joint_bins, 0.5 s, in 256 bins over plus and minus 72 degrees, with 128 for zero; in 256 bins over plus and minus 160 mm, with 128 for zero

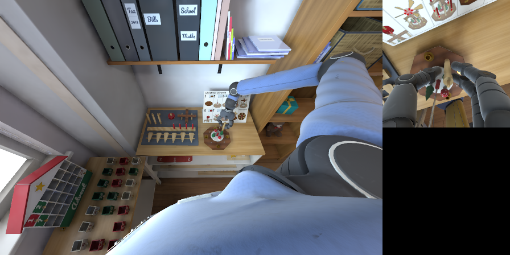R joints 82 66 -117 99 -56 -9 -102, 627 -552 122, 0 -1 -100, -74 -68 0, 20, tips 0 -22 176, 15 21 178, -15 21 178. Torso joints 934. Base. Head -23 53. Camera 124 -39 981, 55 -23 -80, -39 -92 0

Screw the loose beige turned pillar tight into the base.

132 127 122 128 130 130 80 6 128 131 128 128 123 128 128 122 128 128 128 128 128 128 128
